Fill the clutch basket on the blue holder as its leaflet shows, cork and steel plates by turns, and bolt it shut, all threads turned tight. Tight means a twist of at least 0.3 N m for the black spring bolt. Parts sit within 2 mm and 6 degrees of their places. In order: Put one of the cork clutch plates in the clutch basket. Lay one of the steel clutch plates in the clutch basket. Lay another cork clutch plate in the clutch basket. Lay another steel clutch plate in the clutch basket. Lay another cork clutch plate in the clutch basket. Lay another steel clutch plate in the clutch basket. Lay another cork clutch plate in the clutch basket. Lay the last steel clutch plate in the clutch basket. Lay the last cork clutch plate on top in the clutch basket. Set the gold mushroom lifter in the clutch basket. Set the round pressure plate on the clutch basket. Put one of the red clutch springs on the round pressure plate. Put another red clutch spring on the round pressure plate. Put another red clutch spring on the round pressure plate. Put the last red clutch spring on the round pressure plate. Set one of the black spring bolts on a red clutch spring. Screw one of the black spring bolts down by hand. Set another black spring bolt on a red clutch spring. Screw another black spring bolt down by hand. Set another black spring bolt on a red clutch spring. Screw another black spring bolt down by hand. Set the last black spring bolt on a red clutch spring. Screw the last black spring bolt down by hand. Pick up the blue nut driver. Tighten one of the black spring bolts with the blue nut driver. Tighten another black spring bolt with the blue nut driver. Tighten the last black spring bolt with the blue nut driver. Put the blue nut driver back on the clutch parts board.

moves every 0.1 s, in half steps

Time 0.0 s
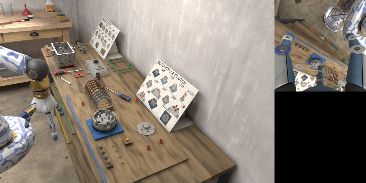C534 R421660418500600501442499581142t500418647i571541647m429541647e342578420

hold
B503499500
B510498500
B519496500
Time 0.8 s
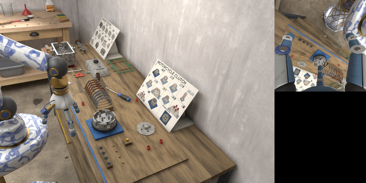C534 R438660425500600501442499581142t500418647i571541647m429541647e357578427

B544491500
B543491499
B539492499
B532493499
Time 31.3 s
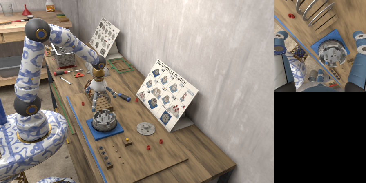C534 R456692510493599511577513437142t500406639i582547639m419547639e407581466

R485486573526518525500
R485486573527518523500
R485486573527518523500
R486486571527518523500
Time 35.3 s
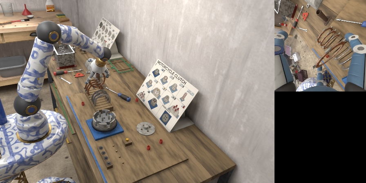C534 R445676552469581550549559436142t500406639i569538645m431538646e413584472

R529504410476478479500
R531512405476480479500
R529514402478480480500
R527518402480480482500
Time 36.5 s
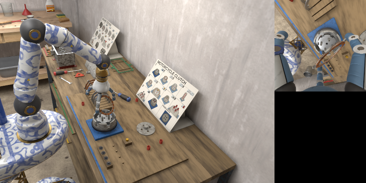C534 R461686493492599506584510447142t500406639i569538645m431538646e404579460

R488520497
R481522511
R478522513501500502500
R481522511506500508500
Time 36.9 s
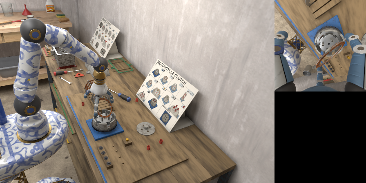C534 R458690494493600504585509448142t500406639i569538645m431538646e405580461

R483522510509500515500
R488524507510500517500
R493524504510500517500
R496524501510500517500
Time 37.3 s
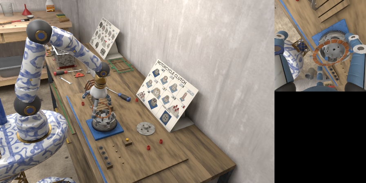C534 R455695496483598510583520449142t500406639i569538645m431538646e410581463

R500522500507500512500
R500516500498500493500
R502512500486500476500
R507510496480500466500
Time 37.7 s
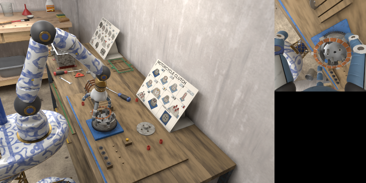C534 R455699496484598509584518448142t500406639i569538645m431538646e411582464

R518512492482500466500
R516512494489500479500
R509512496
R505508497
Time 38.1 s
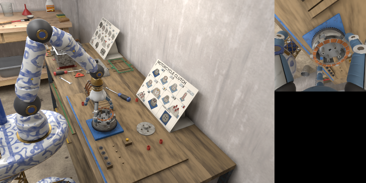C534 R458702494500600500585500447142t500406639i569538645m431538646e409581466

hold
hold
hold
R500512500492498492500
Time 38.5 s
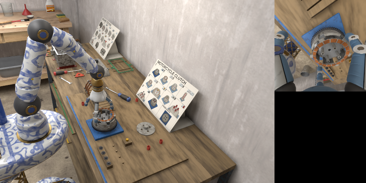C534 R459702494500600500585500447142t500406639i569538645m431538646e409581466

R500524502486498484500
R499526504
R500522502497500495500
R500528498
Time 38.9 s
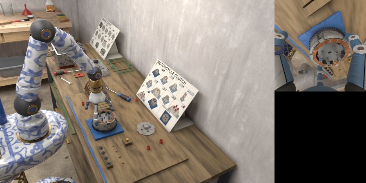C534 R459707494507600494585491448142t500406639i569538645m431538646e410583470

R498536500
R500532500
R500520500
R500510500
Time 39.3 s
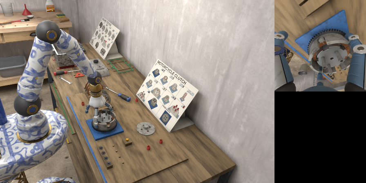C534 R459714494507600493585490448142t500406639i569538645m431538646e414585474

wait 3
Ri495499501m505499501
Ri500500501m500500501
Rt500499499i501500500m499501500
Rt500498498i501501500m498501500
Rt500497498i501501500m498501500
Rt500497498i502502500m498502500
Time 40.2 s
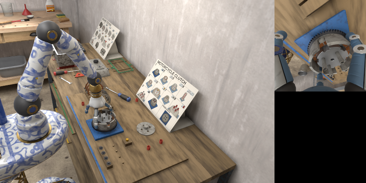C534 R459714494508600494585490448142t500405638i571539645m429539646e414585474

R500498500t500499500i506505498m494504497
Rt500504503
Rt500507505i503503498m497503498
Rt500508505i500501499
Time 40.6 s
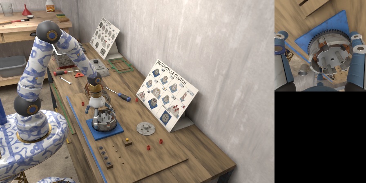C534 R459714494508600494585490448142t500408640i577544643m423543643e414585474

hold
Rt500503502
R500486500
R500462500
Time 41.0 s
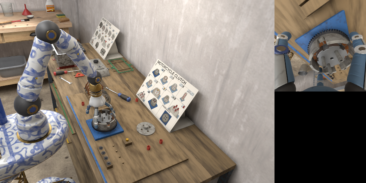C534 R459713494508600494585490448142t500412643i576544643m424544643e413585473

R498438500
R499424504
R501428511502504507500
R505444522509508515500
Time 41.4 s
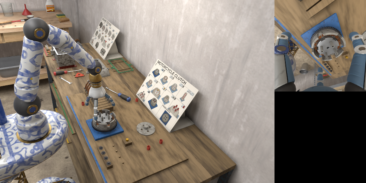C534 R459699495506600495585492448142t500412643i576544643m424544643e405581466

R505462528515512522500
R507480531520516526500
R507490529522516528500
R508494527522516528500
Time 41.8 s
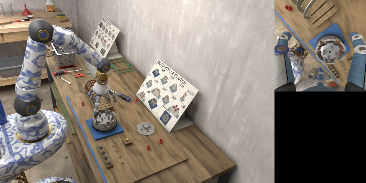C534 R460693503486599510577517439142t500412643i576544643m424544643e410582466

R508494525522516528500
R508496525522516528500
R509496523520516528500
R509496523520516528500
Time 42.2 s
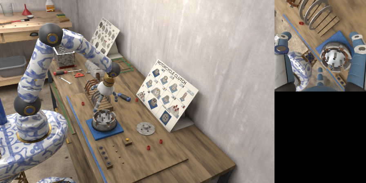C534 R461692508469591527564541435142t500412643i576544643m424544643e418585467

R509496523522516528500
R509498523522516528500
R509498521522516528500
R509500521522518528500
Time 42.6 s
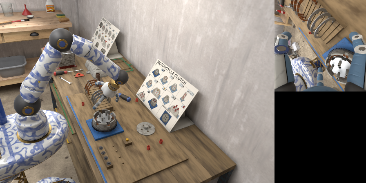C534 R463691514456578545545562436142t500412643i576544643m424544643e428590467

R509500521522518528500
R509500521522516528500
R509500521520516526500
R509502521520516526500
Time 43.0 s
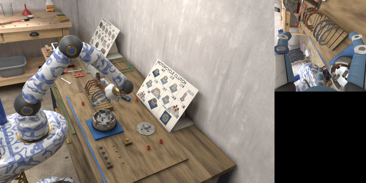C534 R464690519449561561524578442142t500412643i576544643m424544643e438596466

R507506520522516528500
R507510520522518528500
R502522525520516526500
R494538531517514521500
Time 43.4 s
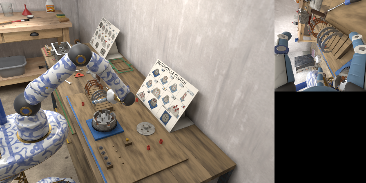C534 R465693524447540574502589454142t500412643i576544643m424544643e447604465

R489552536512510516500
R481556534
R477546533
R478528529
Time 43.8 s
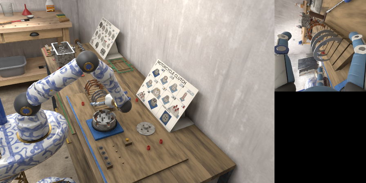C534 R462703532447534578496590457142t500412643i576544643m424544643e453612468

R484512521
R493504511
hold
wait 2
Ri495497503m504498502
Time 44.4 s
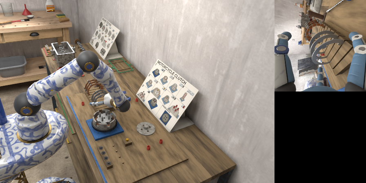C534 R460704534447535578496590457142t500412643i576544643m424544643e453613469

Rm506497503
Ri495497503
Ri494497502m506497502
Ri494497502m506497502
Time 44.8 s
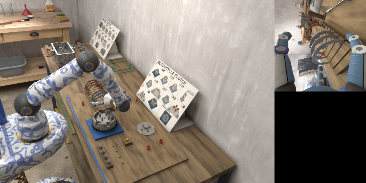C534 R460704534447535578496590457142t500412643i571541646m429541646e453613469

Ri494497502m506497502
Ri494497502m506497502
Ri494497502m506497502
Ri494496502m506496502
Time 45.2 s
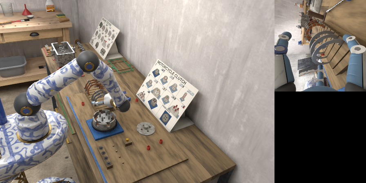C534 R460704534447535578496590457141t500412643i564537648m436537648e453613469

Ri494496502m506496502
Rm505496502
Ri494497501m506497501
R500494500m506498501
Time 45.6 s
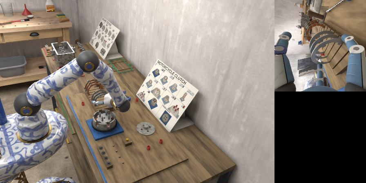C534 R460704534447535578496590457137t500412643i562535649m438534649e453613469

R500474500
R498452500
R499438498497498495500
R499434496492494490500
